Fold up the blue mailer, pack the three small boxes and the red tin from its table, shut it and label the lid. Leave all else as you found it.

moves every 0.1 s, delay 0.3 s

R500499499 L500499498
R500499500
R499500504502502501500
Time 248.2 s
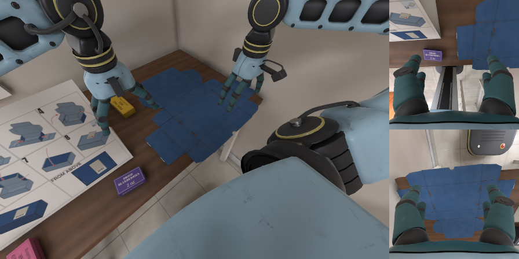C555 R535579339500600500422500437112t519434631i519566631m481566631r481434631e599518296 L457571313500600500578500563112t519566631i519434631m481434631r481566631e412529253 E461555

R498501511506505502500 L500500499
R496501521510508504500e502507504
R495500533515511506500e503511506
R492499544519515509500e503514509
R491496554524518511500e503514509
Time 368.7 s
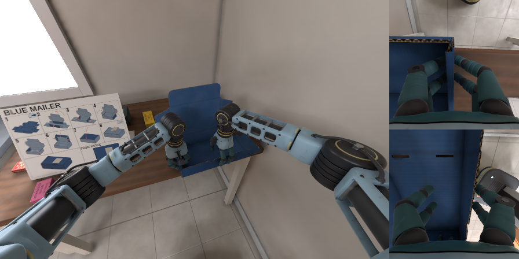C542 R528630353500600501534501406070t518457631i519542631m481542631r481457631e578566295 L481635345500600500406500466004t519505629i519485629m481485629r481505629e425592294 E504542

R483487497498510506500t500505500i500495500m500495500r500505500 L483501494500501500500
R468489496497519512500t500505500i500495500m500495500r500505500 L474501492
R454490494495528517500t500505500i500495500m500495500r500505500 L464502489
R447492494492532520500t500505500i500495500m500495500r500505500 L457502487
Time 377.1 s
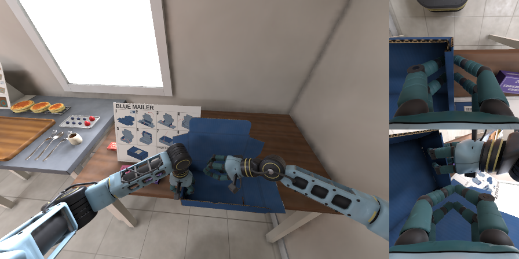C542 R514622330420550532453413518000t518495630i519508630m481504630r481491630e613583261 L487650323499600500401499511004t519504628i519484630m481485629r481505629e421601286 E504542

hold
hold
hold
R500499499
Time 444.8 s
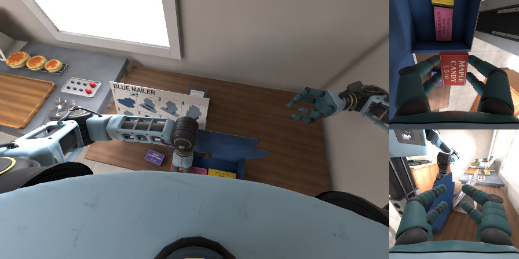C566 R581600315401504488488500599026t519479631i519521631m481521631r481479631e622564253 L488644277490597478488477403044t519530631i519469631m481470631r481530631e419594294 E506566

L507514499505500497500
hold
hold
hold
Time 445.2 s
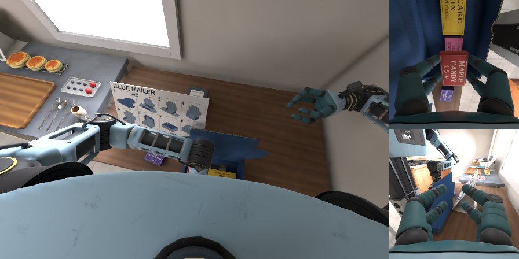C566 R581600315401504488488500599026t519479631i519521631m481521631r481479631e622564253 L503656275499600498481498402044t519530631i519469631m481470631r481530631e429598293 E506566

L499500499500500499500
hold
L498500499
hold
L499508499
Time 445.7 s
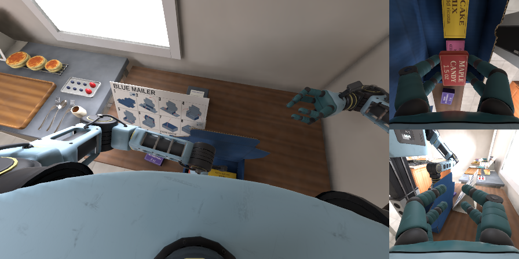C566 R581600315401504488488500599026t519479631i519521631m481521631r481479631e622564253 L504657276500600500481500402044t519530631i519469631m481470631r481530631e430599292 E506566

L500522499
L501534498
L501539498e504510489
L500535498
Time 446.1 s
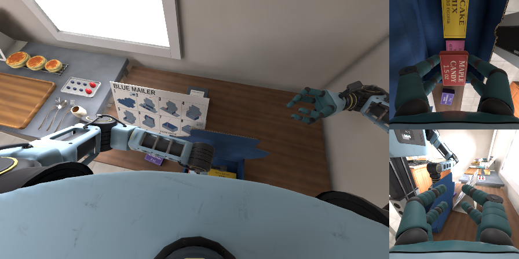C566 R581600315401504488488500599026t519479631i519521631m481521631r481479631e622564253 L504657276500600500481500402044t519530631i519469631m481470631r481530631e429599292 E506566

L500526498
L499515499t500494499i500511498m500510498r500490498
L499507499t500499500i500499500m500499500r500499500
Lt500502500i500498500m500498500r500502500
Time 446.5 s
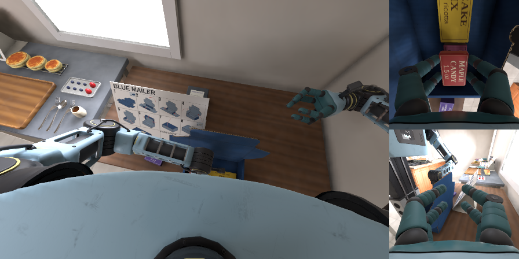C566 R581600315401504488488500599026t519479631i519521631m481521631r481479631e622564253 L505669275500600500481500402044t519530631i519469631m481470631r481530631e431601289 E506566

Lt500504500i500496500m500496500r500504500
Lt500508500i500494500m500494500r500508500
Lt500508500i500494500m500494500
Lt500505500i500496500m500496500r500504500
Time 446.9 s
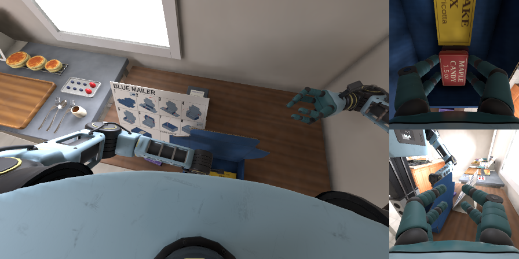C566 R581600315401504488488500599026t519479631i519521631m481521631r481479631e622564253 L505673275500600500481500402048t519531631i519467631m481467631r481531631e431602288 E506566

Lt500501500i500499500
hold
hold
hold
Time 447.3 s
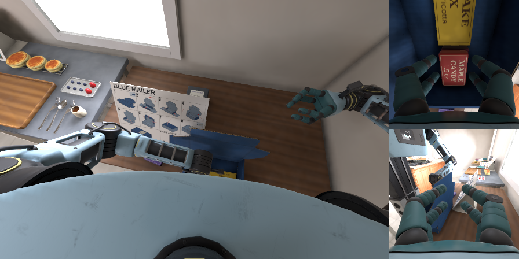C566 R581600315401504488488500599026t519479631i519521631m481521631r481479631e622564253 L505673275500600500481500402061t519539631i519461631m481462631r481538631e431602288 E506566

hold
L499492499
L499479499
L497467498500496501500t500508500i500492500m500492500r500508500
L493462496499490501500
L485463492497480503500r500507500
L477467489496468505500
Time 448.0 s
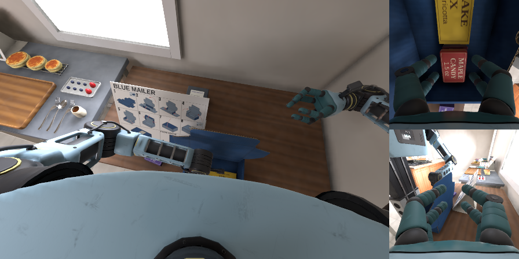C566 R581600315401504488488500599026t519479631i519521631m481521631r481479631e622564253 L505671275500600500481500402061t519539631i519461631m481462631r481538631e430602289 E506566

L471472486495458508500e482502491
L469477485495453511500e485496499
L469481486496451513500e487493503
L470485487497451514500e490490508
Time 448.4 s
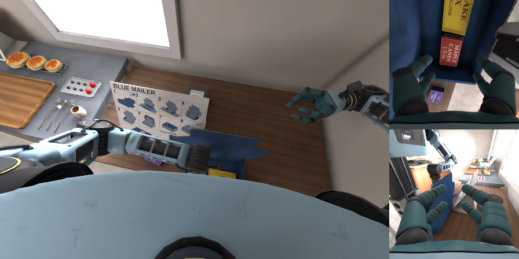C566 R581600315401504488488500599026t519479631i519521631m481521631r481479631e622564253 L500658273498600497505497400076t519546631i519454631m481454631r481546631e427600289 E506566

L470488489498452516500e491489509
L471491490499452517500e493487512
L471494493501452518500e493488510
L472498495503453519500e493489508
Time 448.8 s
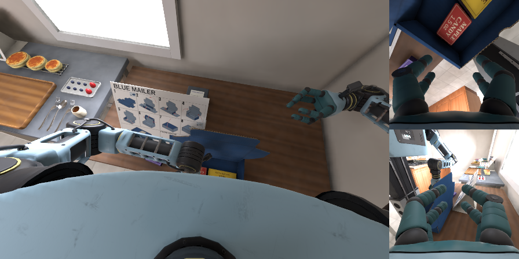C566 R581600315401504488488500599026t519479631i519521631m481521631r481479631e622564254 L490652268489599489556497417076t519546631i519454631m481454631r481546631e422599289 E506566

L472501498505453519500e491492504
L473504502507454519500e490491504
L473507507510454518500e486494499
L472511512512454516500e482495494
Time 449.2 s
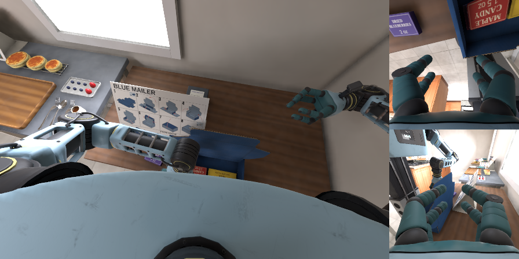C566 R581600315401504488488500599026t519479631i519521631m481521631r481479631e622564253 L482650266479596482587510452076t519546631i519454631m481454631r481546631e419595292 E506566

L471514518515454513500
L470516523517454509500
L468517529519455505500
L466517534520455500500
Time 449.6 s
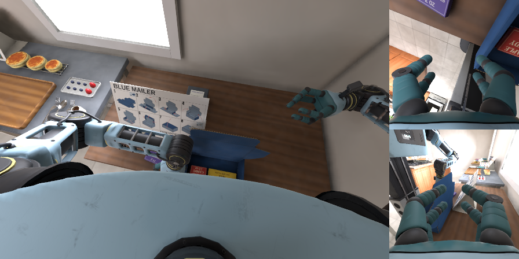C566 R581600315401504488488500599026t519479631i519521631m481521631r481479631e622564253 L473652268471593478595530503076t519546631i519454631m481454631r481546631e414593292 E506566

L465517538521456494500
L464516540521458489500
L465515538519463486500
L469514532515469486500
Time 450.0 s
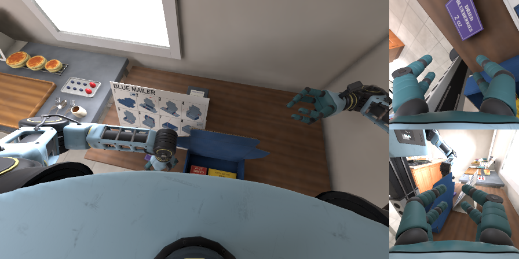C566 R581600315401504488488500599026t519479631i519521631m481521631r481479631e622564253 L463658279476596483573529562076t519546631i519454631m481454631r481546631e403589287 E506566

L477511523511478488500
L487507514
hold
hold
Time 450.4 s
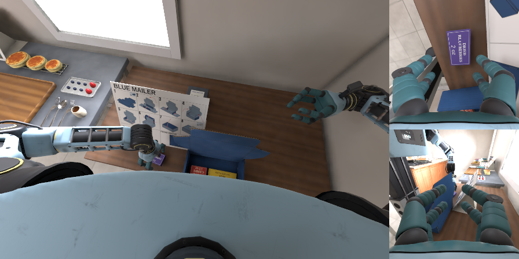C566 R581600315401504488488500599026t519479631i519521631m481521631r481479631e622564253 L454663290493600495547508588077t519546631i519454631m481454631r481546631e388580277 E506566

L500500499501500499500
hold
hold
hold
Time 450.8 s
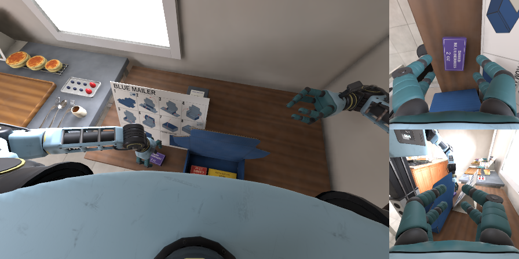C566 R581600315401504488488500599026t519479631i519521631m481521631r481479631e622564253 L450665294499600500537501593077t519546631i519454631m481454631r481546631e385577274 E506566

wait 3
L499500499
hold
hold
L498514500
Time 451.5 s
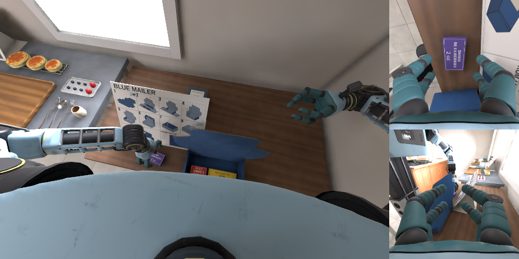C566 R581600315401504488488500599026t519479631i519521631m481521631r481479631e622564253 L451665294500600500537500593077t519546631i519454631m481454631r481546631e384577273 E506566

L498528501t499494500i500506500m500506500r500494500
L498539501t499488500i500512500m500512500r500488500
L498540500t500488500i500512500m500512500r500488500
L499532499t500488500i500512500m500512500r500488500
L499522499t500488500i500512500m500512500r500488500
L499511499t500499500i500501500m500501500r500495500
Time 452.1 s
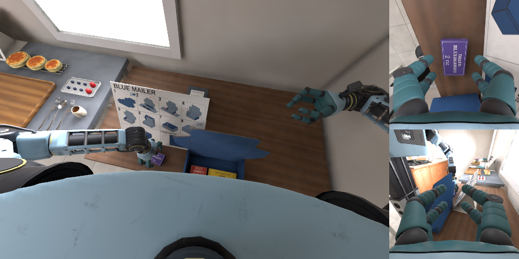C566 R581600315401504488488500599026t519479631i519521631m481521631r481479631e622564254 L450670294500600500537500593071t519543631i519456631m481456631r481544631e386580274 E506566

L499506499t500496499i500509499m500509499r500493499
Lt500491498i500517497m500517497r500486497
Lt500486497i500522495m500522495r500480495
Lt500487497
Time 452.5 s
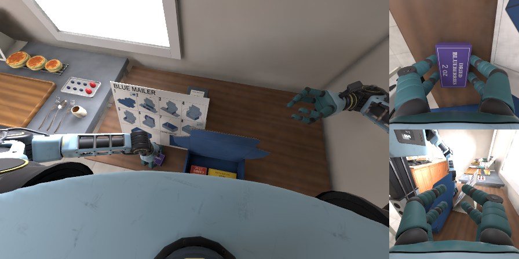C566 R581600315401504488488500599026t519479631i519521631m481521631r481479631e622564254 L450680294500600500537500593051t518532632i519465632m481466631r481533631e389584274 E506566

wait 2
L500491498
L503479496499500500500
L513465491497499500500
L524457484495499500500
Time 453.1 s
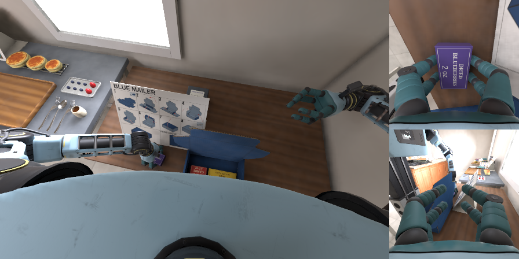C566 R581600315401504488488500599026t519479631i519521631m481521631r481479631e622564254 L450681294500600500537500593049t518532631i519467631m481467631r481532631e389584274 E506566

L537454477493498500500e509503513
L546455473491498500500e519511519
L554459472491498500500
L560464474492498501500
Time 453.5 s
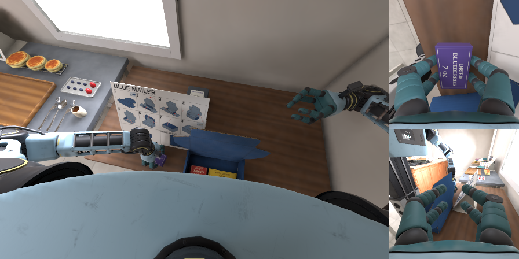C566 R581600315401504488488500599026t519479631i519521631m481521631r481479631e622564253 L455670291500600497536503593049t518532631i519467631m481467631r481532631e388582274 E506566

L565471477495498501500
L568479480498498501500
L571487482501497501500
L573494485504496500500
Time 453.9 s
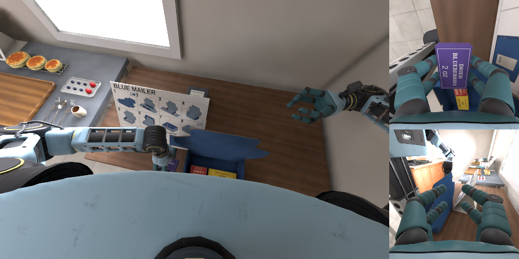C566 R581600315401504488488500599026t519479631i519521631m481521631r481479631e622564253 L472657282500599488534511593049t518532631i519467631m481467631r481532631e396587280 E506566

L574498486506495500500
L574502486507494499500e577515508
L572504485507493499500e576505509
L569505485508493499500e574495510
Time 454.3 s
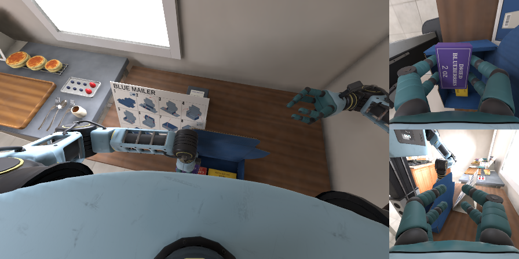C566 R581600315401504488488500599026t519479631i519521631m481521631r481479631e622564253 L495653277499599489530511595049t518532631i519467631m481467631r481532631e417599287 E506566

L560507486507493499500e564494503
L548508488505494498500
L530507491503496498500
L514504495
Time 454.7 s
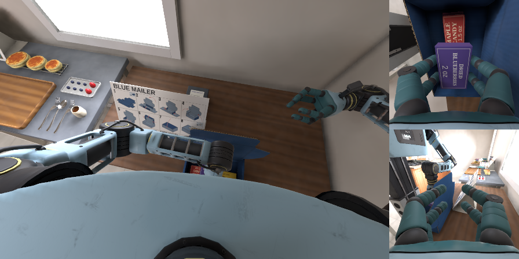C566 R581600315401504488488500599026t519479631i519521631m481521631r481479631e622564253 L519655273498600497523504597049t518532631i519467631m481467631r481532631e442602289 E506566

hold
hold
hold
hold
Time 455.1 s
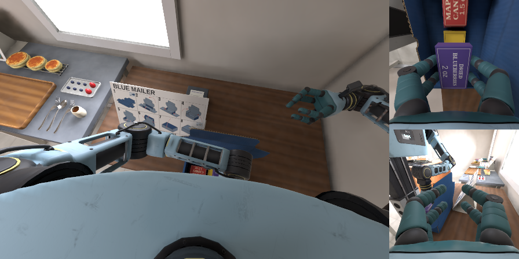C566 R580600315401504488488500599026t519479631i519521631m481521631r481479631e621564253 L529657270499600500519500598049t518532631i519467631m481467631r481532631e454601288 E506566

hold
hold
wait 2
L497515500
L497530500
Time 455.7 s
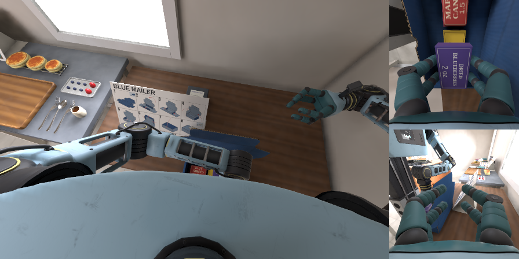C566 R580600315401504488488500599026t519479631i519521631m481521631r481479631e622564253 L529657270500600500519500598049t518532631i519467631m481467631r481532631e455601288 E506566

L497539500
L497537500t500491499i500516497m500516497r500486497
L498527500t500497499i500505499m500505499r500495499
L498517500t500501500i500499500m500499500r500501500
L499508499t500503500i500497500m500497500r500503500
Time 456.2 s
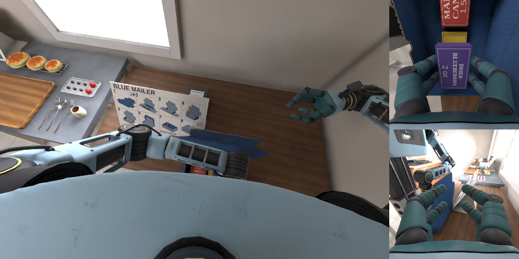C566 R580600315401504488488500599026t519479631i519521631m481521631r481479631e622564253 L529663270500600500519500598049t518532631i519467631m481467631r481532631e454603286 E506566

Lt500505500i500495500m500495500r500505500
Lt500508500i500492500m500492500r500508500
L499499500i500495500m500494500
L499494500t500503500m500497500r500504500
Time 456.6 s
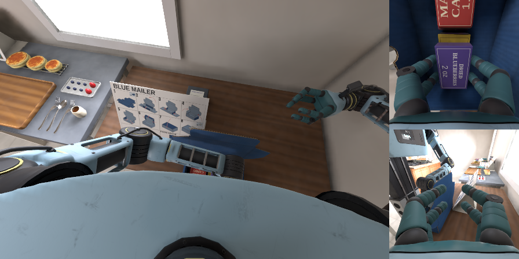C566 R581600315401504488488500599026t519479631i519521631m481521631r481479631e622564253 L529672271500600500519500598053t518534631i519465631m481465631r481534631e454604285 E506566

L498487500t500493500i500506500m500507500r500493500
L498475499t500487500i500512500m500512500r500488500
L498463499499499500500t500488500i500512500m500512500r500488500
L494452497496493499500t500488500i500512500m500512500r500488500
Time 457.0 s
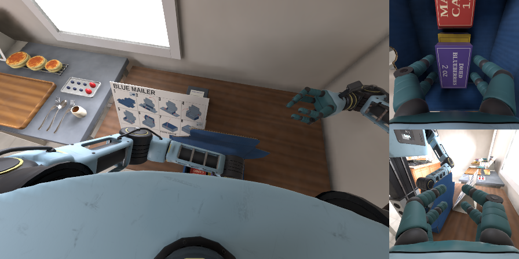C566 R581600315401504488488500599026t519479631i519521631m481521631r481479631e622564253 L529672271500600500519500598066t518541631i519459631m481459631r481541631e454604285 E506566

L489444497492486498500t500496500i500505500m500505500r500495500
L481439496485475497500t500496500i500507499m500507499r500493499
L474436497480466497500t500496500i500505500m500505500r500495500e465501504
L469437499475460497500i500505500m500505500r500495500e458500503
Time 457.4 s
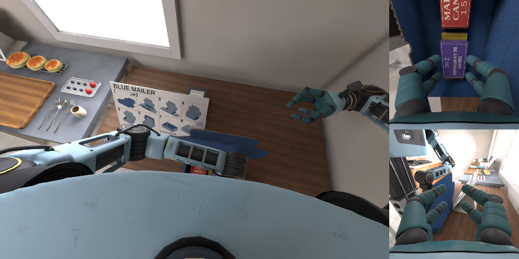C566 R581600315401504488488500599026t519479631i519521631m481521631r481479631e622564253 L528661270501600499517501599041t518527631i519471631m481471631r481529631e453602287 E506566

L468440502473457498500t500496500i500507499m500507499r500494499e456501499
L468444506471456499500t500500501i500501500m500501500r500499500e454497500
Re500497502 L469447510470456501500t500495499i500508498m500507498r500493498e455495498
L471449514469457502500t500501500i500499500m500499500r500501500
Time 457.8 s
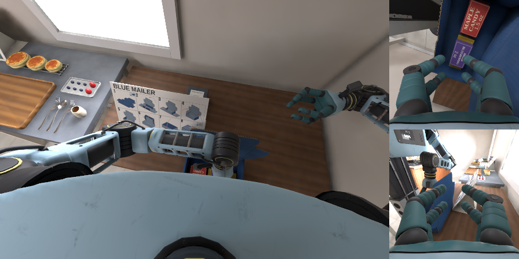C566 R580600315401504488488500599026t519479631i519521631m481521631r481479631e622564253 L523644269507599484490516598030t518523631i519476631m481477631r481523631e442602289 E506566

L472451518468458502500t500501500
L472454524467458502500m500497501r500503501
L472458529466459502500
L473463534465459502500
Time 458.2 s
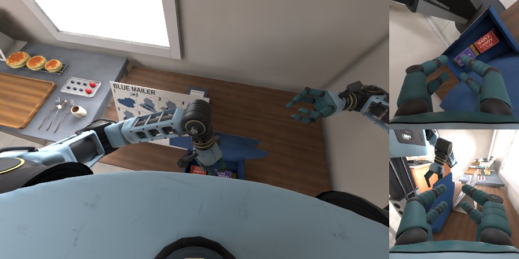C566 R581600315401504488488500599026t519479631i519521631m481521631r481479631e622564254 L513625271522590462447544573021t518519631i519482630m481482630r481518630e427601288 E506566

L473469538464460501500
L473476542463461500500
L472484545462463499500
L472493547460465498500
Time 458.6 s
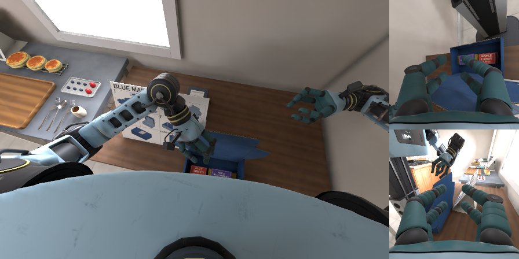C566 R581600315401504488488500599026t519479631i519521631m481521631r481479631e622563254 L505610279543573447423560522026t518521631i519479631m481479631r481521631e415600283 E506566

L471501548458467498500
L471508547456469497500e479492484
L471513545454472497500e475482493
L471516542452476496500e474475503
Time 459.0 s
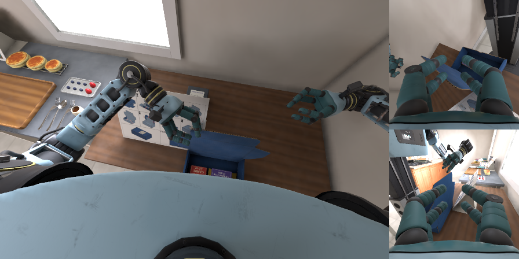C566 R581600315401504488488500599026t519479631i519521631m481521631r481479631e622563254 L497602294569548445428555457026t518521631i519479631m481479631r481521631e405599275 E506566

L473518538454480495500e479474510
L479513528467486496500e487481510
L488508516482492498500
hold
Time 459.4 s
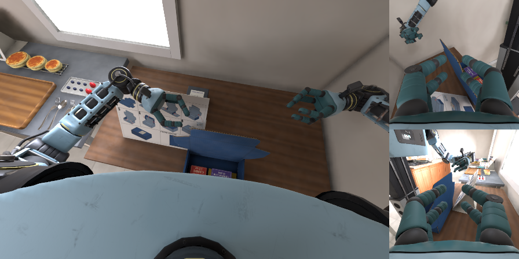C566 R581600315401504488488500599026t519479631i519521631m481521631r481479631e622563254 L489604308585523452447528420026t518521631i519479631m481479631r481521631e397595272 E506566

hold
hold
hold
B496500499
